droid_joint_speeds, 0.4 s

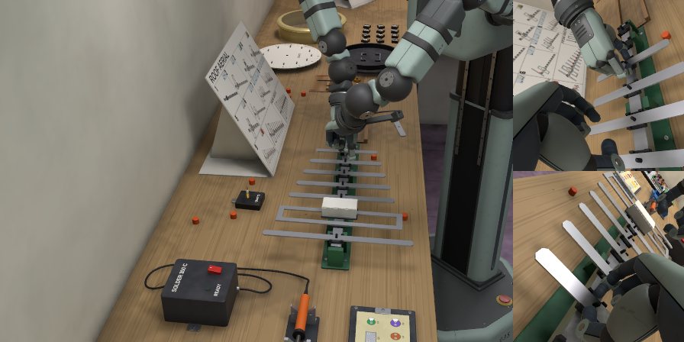R joints 110 11 35 118 9 27 -47, 411 -3 854, -4 2 -100, 69 72 -2, 6, tips 14 25 91, 15 49 91, 6 38 53, -8 36 47. L joints 116 8 7 81 -35 -41 -84, 504 91 921, -1 0 -100, 22 97 0, 14, tips 14 -21 91, 14 -58 92, 5 -36 62, -8 -34 55. Torso joints 765. Base. Camera 1346 1050 1638, -46 -73 -51, -83 56 -5

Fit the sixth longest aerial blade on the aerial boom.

[0.01, 0.00, 0.00, 0.01, 0.01, 0.00, 0.01, 0.90, 0.000, -0.016, 0.006, -0.002, 0.012, 0.004, 0.000, 0.000, 0.000, 0.000, 0.000, 0.000, 0.00, 0.00, 0.00, 0.00, 0.00, 0.00, 0.00, 0.82, 0.000, 0.000, 0.000, 0.000, 0.000, 0.000, 0.000, 0.000, 0.000, 0.000, 0.000, 0.000, 0.000, 0.000, 0.000, 0.000]
